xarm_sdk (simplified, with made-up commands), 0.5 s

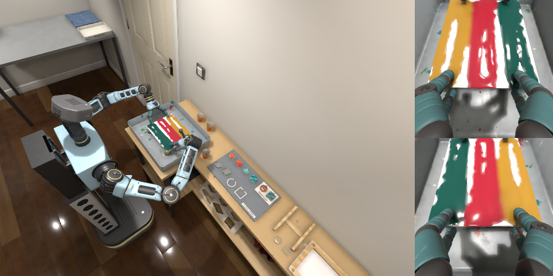R 517 -131 67, 0 65 -76, 100 0 0, 100, tips 19 -58 131, 19 58 131, -19 58 131, -19 -58 131. L 517 118 67, 1 -65 -76, -100 -1 0, 100, tips 19 58 131, 19 -58 131, -19 -58 131, -19 59 131. Base. Camera 89 -805 1174, 43 43 -79, 77 -63 8
right.set_servo_cartesian([517.0, -131.1, 67.4, -179.9, -40.7, 90.2])
right.set_gripper_position(758)
right.move_thumb(18.6, -58.2, 131.3)
right.move_index(18.6, 57.6, 131.3)
right.move_middle(-18.6, 58.0, 131.0)
right.move_ring(-18.6, -58.2, 131.0)
left.set_servo_cartesian([517.1, 117.9, 67.3, -179.8, -40.6, -89.7])
left.set_gripper_position(759)
left.move_thumb(18.6, 58.2, 130.8)
left.move_index(18.6, -57.8, 131.1)
left.move_middle(-18.6, -57.6, 131.3)
left.move_ring(-18.6, 58.5, 130.9)
base.move(0.0, 0.0, 0.0)

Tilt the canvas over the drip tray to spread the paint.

right.set_servo_cartesian([507.1, -123.7, 122.3, -179.9, -40.9, 90.2])
right.move_thumb(18.6, -57.6, 131.2)
right.move_index(18.6, 57.9, 131.3)
right.move_middle(-18.6, 57.8, 131.1)
right.move_ring(-18.6, -57.7, 131.0)
left.set_servo_cartesian([506.6, 112.6, 122.2, -179.9, -41.0, -89.8])
left.set_gripper_position(761)
left.move_index(18.6, -58.1, 131.0)
left.move_middle(-18.6, -58.6, 130.3)
left.move_ring(-18.6, 58.1, 131.1)
base.move(-0.1, -0.1, 0.0)
